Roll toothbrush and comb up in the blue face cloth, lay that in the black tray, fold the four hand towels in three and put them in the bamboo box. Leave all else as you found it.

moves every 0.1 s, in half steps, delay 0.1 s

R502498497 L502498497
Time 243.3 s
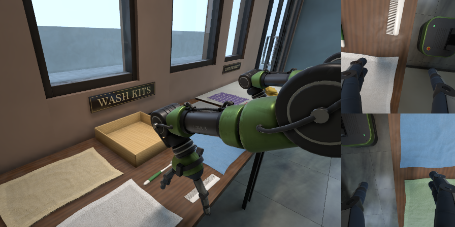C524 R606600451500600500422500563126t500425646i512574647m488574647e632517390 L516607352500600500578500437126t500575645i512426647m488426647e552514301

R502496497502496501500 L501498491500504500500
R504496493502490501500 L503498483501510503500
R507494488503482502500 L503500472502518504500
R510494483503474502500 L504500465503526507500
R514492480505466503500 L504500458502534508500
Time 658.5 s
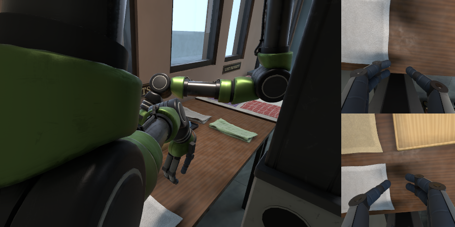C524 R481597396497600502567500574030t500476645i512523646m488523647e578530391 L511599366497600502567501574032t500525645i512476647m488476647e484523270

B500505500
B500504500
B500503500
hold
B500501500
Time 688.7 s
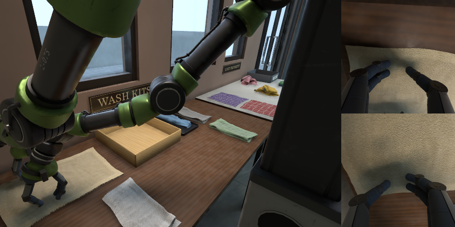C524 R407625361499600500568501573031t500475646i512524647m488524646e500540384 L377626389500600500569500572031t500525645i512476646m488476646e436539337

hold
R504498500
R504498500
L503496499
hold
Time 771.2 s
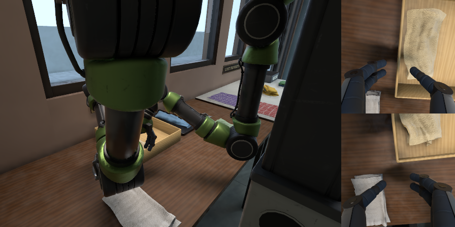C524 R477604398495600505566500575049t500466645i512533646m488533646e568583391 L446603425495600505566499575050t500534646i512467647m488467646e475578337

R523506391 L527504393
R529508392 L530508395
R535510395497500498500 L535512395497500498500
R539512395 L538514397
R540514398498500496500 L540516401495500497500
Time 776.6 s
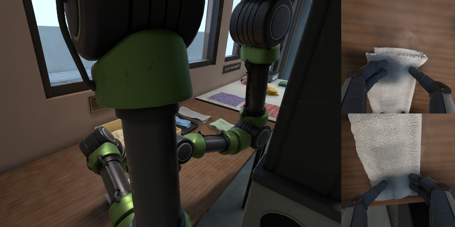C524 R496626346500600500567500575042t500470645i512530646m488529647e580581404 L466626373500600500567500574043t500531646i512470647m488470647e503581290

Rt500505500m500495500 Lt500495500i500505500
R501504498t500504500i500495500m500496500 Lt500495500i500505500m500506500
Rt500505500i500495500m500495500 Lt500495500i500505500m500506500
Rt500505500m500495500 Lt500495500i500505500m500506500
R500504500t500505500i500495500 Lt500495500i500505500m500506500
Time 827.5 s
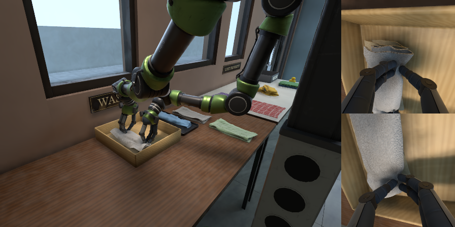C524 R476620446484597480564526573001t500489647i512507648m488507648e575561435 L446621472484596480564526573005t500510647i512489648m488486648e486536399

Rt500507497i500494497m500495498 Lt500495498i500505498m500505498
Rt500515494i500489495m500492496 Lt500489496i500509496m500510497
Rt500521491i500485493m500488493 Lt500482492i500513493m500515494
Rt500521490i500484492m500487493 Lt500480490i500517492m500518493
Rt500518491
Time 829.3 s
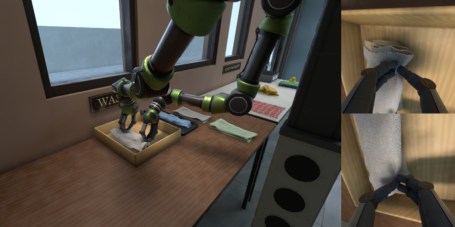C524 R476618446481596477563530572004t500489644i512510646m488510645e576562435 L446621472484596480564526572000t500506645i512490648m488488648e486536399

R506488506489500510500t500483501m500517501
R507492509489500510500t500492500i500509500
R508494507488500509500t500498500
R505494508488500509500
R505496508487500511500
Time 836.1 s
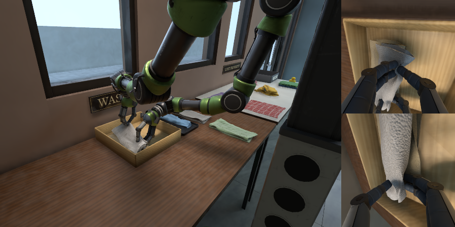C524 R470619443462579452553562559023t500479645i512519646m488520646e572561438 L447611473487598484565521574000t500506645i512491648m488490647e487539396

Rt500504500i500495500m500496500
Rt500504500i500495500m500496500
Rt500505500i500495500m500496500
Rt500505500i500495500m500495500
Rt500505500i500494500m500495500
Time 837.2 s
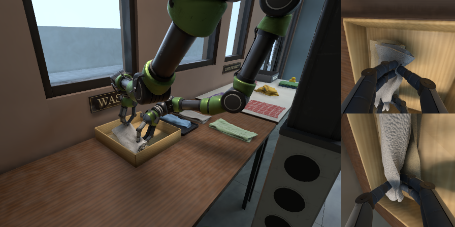C524 R470619443462579452553562559010t500483647i512510648m488511648e572561438 L447611473487598484565521574000t500506645i512491648m488490647e487539396

Rm500492499
hold
Rm500493499
Rt500508497i500494498m500494497
Rt500515494i500489496m500490495
R501494498503500499500t500521490i500484493m500486492 L502496497
R503490499505500496500t500521490m500485492 L500494496503500499500
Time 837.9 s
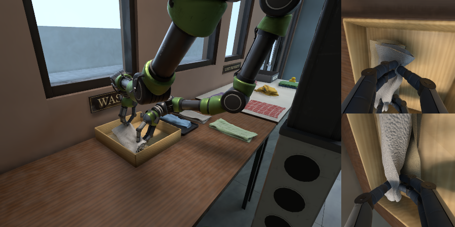C524 R470619443462579452553562559008t500483646i512510647m488506647e572561438 L447611473487598484565521574000t500506645i512491648m488490647e487539396

R503484499510500492500 L499490495
R503478499513500489500 L499488495504500498500
R503472499516500489500 L499484495504500498500
R502470501517500487500 L497484493504500498500
R503470502518500485500t500519492 L497482493504500498500
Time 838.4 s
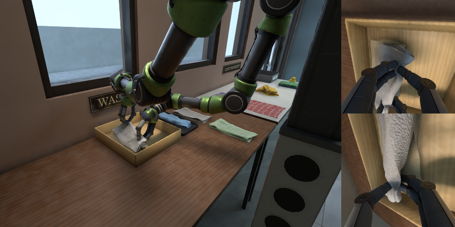C524 R470616444466584458556554563006t500485645i512509647m488506647e573561437 L447609473488598486565518574000t500506645i512491648m488490647e488540395

R503470502518500485500 L498484492504500498500
R504468500518500485500 L497484493504500498500
R503468499518500485500 L497484493504500498500
R503466499521500484500 L497478493505500496500
R502464501520500486500 L498476492505500496500
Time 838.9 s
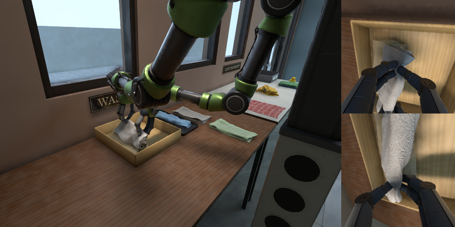C524 R471609445476592470561538570006t500485645i512509647m488507647e573561436 L446606472490599488565515574000t500506645i512491648m488490647e487542393

R502460501518500485500 L497470493506500494500
R503458502518500485500 L497466493506500494500
R503456499518500485500 L497462493509500493500
R504456500517500487500 L499462495509498493500
R503456499517500487500 L499462495509498493500
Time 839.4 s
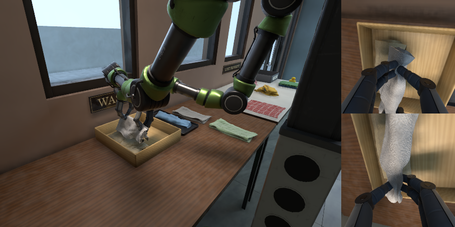C524 R472601445487598484564521574005t500486645i512509647m488508648e570561436 L445599471494600493566509575000t500506645i512491648m488490647e487543390

R503456499517500487500 L499462495506498494500
R502458501515500486500 L499464495506500494500
R502462501514500488500 L499468495506500494500
R502470501511500490500 L499474495505500496500
R503476499509498493500 L499482497504500498500
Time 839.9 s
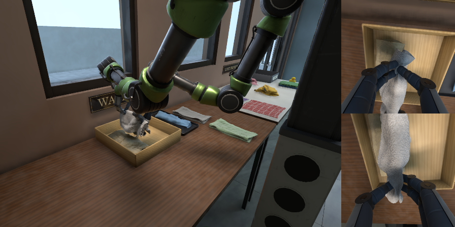C524 R472592446497600496565505575005t500486645i512510647m488508648e565559436 L445592470499600498565502576000t500506645i512491648m488490647e486544388

L501488498
R503494499504500498500
hold
hold
hold
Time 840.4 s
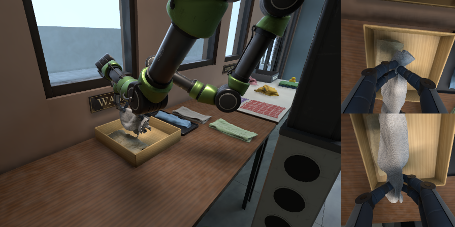C524 R472589446500600500565500576005t500487645i512510647m488508648e563559436 L445589470500600500565500576000t500506645i512491648m488490647e485544388

hold
hold
L503498499
hold
hold
hold
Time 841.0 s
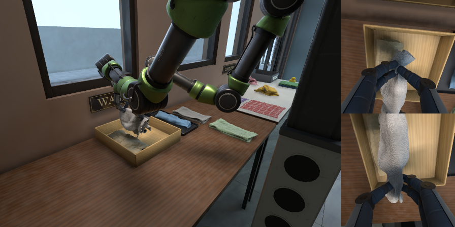C524 R472589446500600500565500576005t500487645i512510647m488508648e563559436 L445589470500600500565500576000t500506645i512491648m488490647e485544388

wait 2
R509484493 L508484495
R515470490 L515470490
R526460483500498500500 L526460483
R535462477 L537462478
R547468468 L547468468
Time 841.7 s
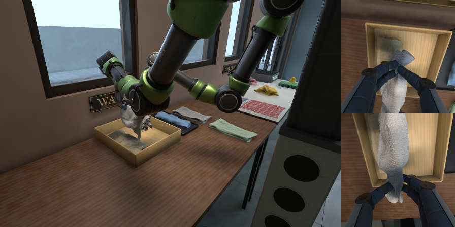C524 R475585445500600500565500576005t500487645i512510647m488508648e564559435 L447585468500600500565500576000t500506645i512491648m488490647e486545387

R556476461502500501500 L557476459502500501500
R567484454 L566486451
R573490448 L574492446
R578496444 L578494444
R580498443502500501500 L580498443500500500500
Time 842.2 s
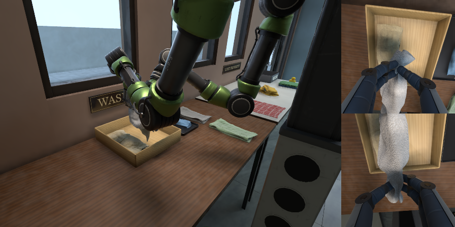C524 R490581434499600501565500576005t500487645i512510647m488508648e578562431 L462581458499600501565500576000t500506645i512491648m488490647e497554376

R580500443 L580500443
R580502443 L580502443500500500500
R579504442 L579504442
R580506440500500500500 L579506442502500501500
R580506440 L580506440
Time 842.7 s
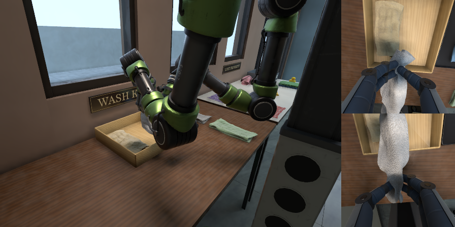C524 R505581423498600501565500576005t500487645i512510647m488508648e593563428 L478581447498600502565500576000t500506645i512491648m488490647e506559365

R580508440 L580508440
R576508443 L576508443
R572508445501500503500 L572508445500500500500
R567508449 L567508449
R563508453 L563508453
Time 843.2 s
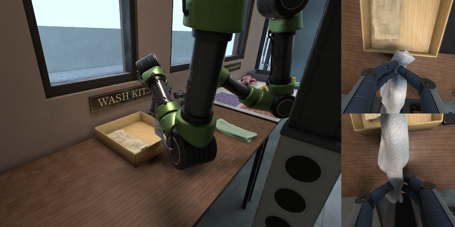C524 R523583410497600502565500576005t500487645i512510647m488508648e616559431 L496583433498600502565500576000t500506645i512491648m488490647e518563347

R557506459 L555506458
R547504465 L547504465500500500500
R530504476 L530502476
R514502488 L514502488
hold
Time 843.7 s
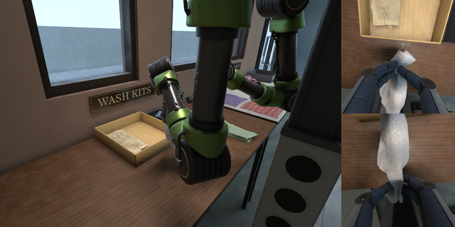C524 R532584403497600502565500576005t500487645i512510647m488508648e624556437 L505584427497600502565500576000t500506645i512491648m488490647e521563338

hold
hold
hold
hold
hold
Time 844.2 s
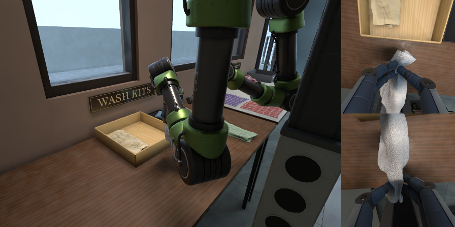C524 R532584403497600502565501576005t500487645i512510647m488508648e624556438 L505584427498600502565500576000t500506645i512491648m488490647e522563338

hold
hold
hold
hold
hold
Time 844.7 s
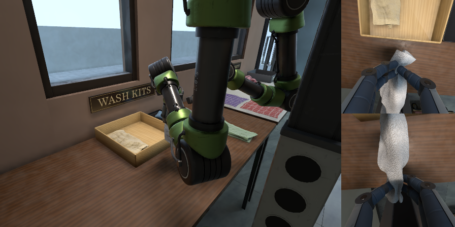C524 R532584403497600502565501576005t500487645i512510647m488508648e624556438 L505584427498600502565500576000t500506645i512491648m488490647e522563338

hold
hold
hold
hold
hold
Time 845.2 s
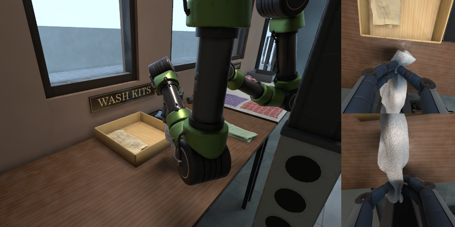C524 R532584403497600502565501576005t500487645i512510647m488508648e624556438 L505584427498600502565500576000t500506645i512491648m488490647e522563338

hold
hold
hold
hold
hold
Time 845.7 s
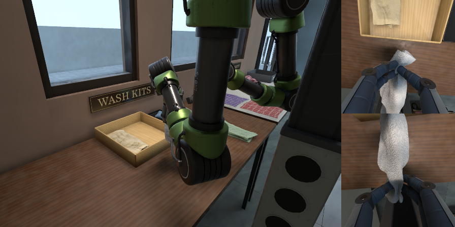C524 R532584403497600502565501576005t500487645i512510647m488508648e624556438 L505584427498600502565500576000t500506645i512491648m488490647e522563338

hold
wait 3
R499506497 L499506497
R498514496 L498514496
R498524496 L496524495
R496528495501500498500 L496528495
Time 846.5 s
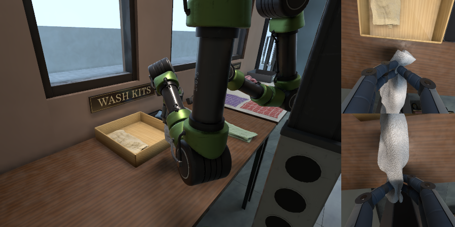C524 R532586403497600502565501576005t500487645i512510647m488508648e624556438 L505586426498600502565500576000t500506645i512491648m488490647e522563337

R495532492499500497500 L494532494500500500500
R492534490 L492534490
R489536487 L489536487498500499500
R486534485 L486534485
R483530481498500499500 L483530481
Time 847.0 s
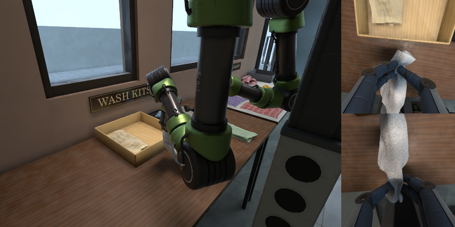C524 R531593401498600501565500576005t500487645i512510647m488508648e623556438 L503593425498600502565500576000t500506645i512491648m488490647e523563334

R481528477 L481526477
R479526473 L479526473498500499500
R477524472 L478526471
R477522472 L476524470
R477522472499500497500 L477522472
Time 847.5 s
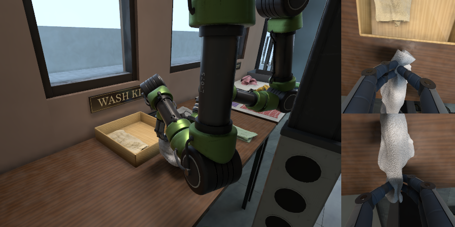C524 R526599396499600501565500576005t500487645i512510647m488508648e617558438 L498600420499600500565500576000t500506645i512491648m488490647e526562331

R476520470 L477520472
R476520470 L476520470498500499500
R476516470 L475516469
R475514469 L475514469
R478512471 L478512471
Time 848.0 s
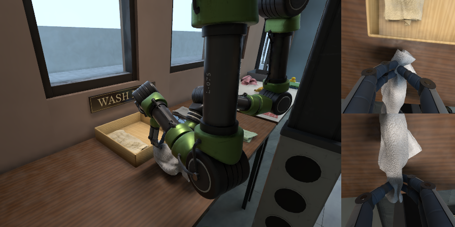C524 R521604390500600500565499576005t500487645i512510647m488508648e610560437 L493604414500600500565500576000t500506645i512491648m488490647e529562329

R480514474 L482514475
R489518484 L490518482
R497522493 L497522493
R507526504 L505526503
R513530513 L512528512
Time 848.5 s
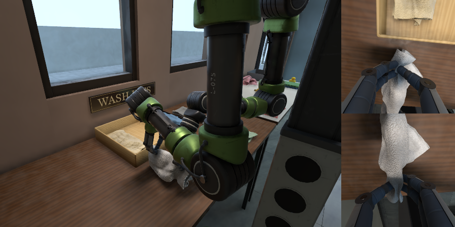C524 R517607386500600500565500576005t500487645i512510647m488508648e606561436 L489607409500600500565500576000t500506645i512491648m488490647e531561328

R519530518 L517528519
R520528521 L522528522
R524526526 L524526526
R524524526 L526526527
R526524527 L526524527
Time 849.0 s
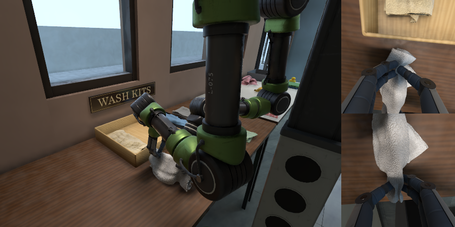C524 R521614390500600500565500576005t500487645i512510647m488508648e612560437 L493614414499600499565501576000t500506645i512491648m488490647e529561328

R525522529 L526522527
R525520529 L526520527
R526518527 L523518528
R522516525 L522516525
R522514522 L521512524
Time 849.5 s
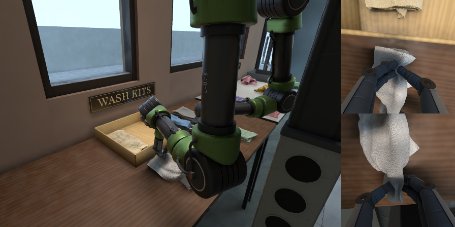C524 R526619396500600500565500576005t500487645i512510647m488508648e619558438 L498619420499600499565501576000t500506645i512491648m488490647e526562330

R518512520 L519510518503500499500
R516510516 L516508516
L511506509
hold
R502500501
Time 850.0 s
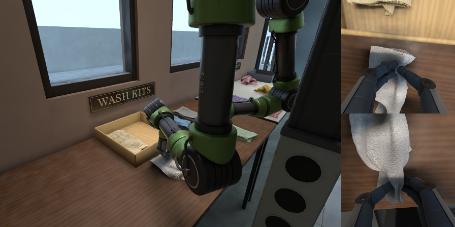C524 R529621400500600500565500576005t500487645i512510647m488508648e623556438 L502621424499600500565500576000t500506645i512491648m488490647e525562331

hold
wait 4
R502500501
hold
hold
R501500498
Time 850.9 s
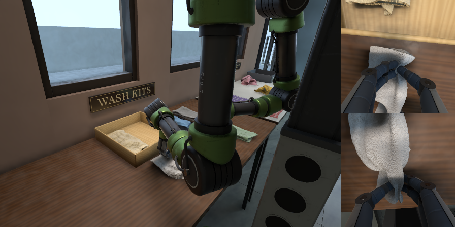C524 R530621400500600500565500576005t500487645i512510647m488508648e623556438 L502621424500600501565500576000t500506645i512491648m488490647e525562331

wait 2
Rt500514494i500488494m500486493 Lt500486493i500513494m500511495
Rt500503498i500499497m500499497 Lt500500497i500501497m500500498
Rt500491500i500512499m500513498 Lt500515500i500487499m500488500
Rt500486501i500516499m500517499 Lt500521500i500483499m500484500
Rt500485501i500516500m500518499 Lt500522501i500482500m500484500
Rt500491501i500509500m500510500 Lt500511500i500490500m500491500
Rt500497500i500503500 Lt500503500
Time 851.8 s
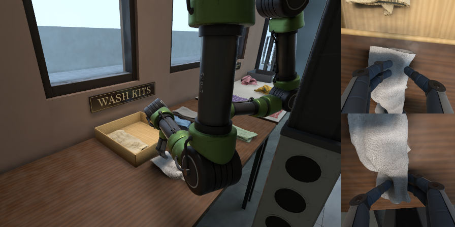C524 R530621400500600500565500576034t500473645i512525646m488525646e623556438 L502621424500600501565500576034t500527645i512476646m488475646e525562331

hold
Rt500501500m500499500
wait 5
R500498500 L500498500
R500494500 L500494500
R500486500 L500486500
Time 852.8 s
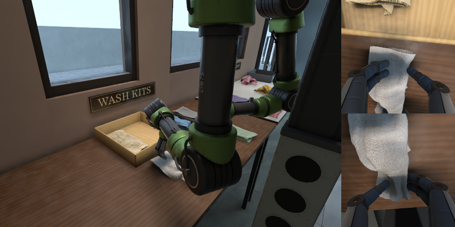C524 R530621401500600500565500576036t500473645i512527646m488526646e623556438 L502621424500600501565500576037t500527645i512473646m488474646e525562331

R501478498 L501476498
R501476498 L501476498
L501482498
hold
hold
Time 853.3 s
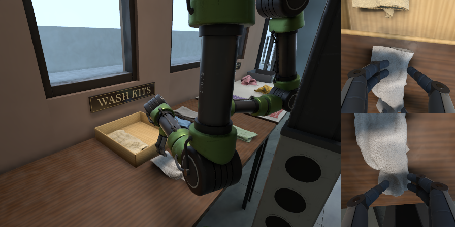C524 R530618400500600500565500576036t500473645i512527646m488526646e623556438 L502617424500600501565500576037t500527645i512473646m488474646e525562331

hold
R500488500 L498488499
R498478499 L497478498498500499500
R495466497 L492464498
R491460495 L489458498
R486454492501500503500 L483454497
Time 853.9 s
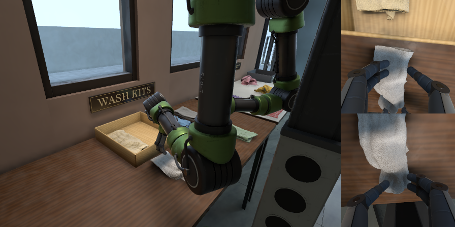C524 R529614400500600500565500576036t500473645i512527646m488526646e623556438 L501614424500600500565500576037t500527645i512473646m488474646e525562331

R483452490 L478454494501500503500
R479454488502500504500 L472456493502500504500
R478458487 L472460493502500504500
R479462488502500504500 L474466494
R483470490 L478472494501500503500
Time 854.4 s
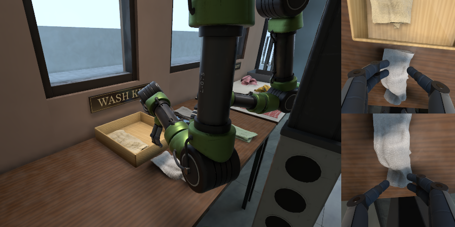C524 R525605398498600501565500576036t500473645i512527646m488526646e619558438 L496605423498600501565500576037t500527645i512473646m488474646e525562333

R491480492 L486482496
L494490499
R501498498
hold
hold
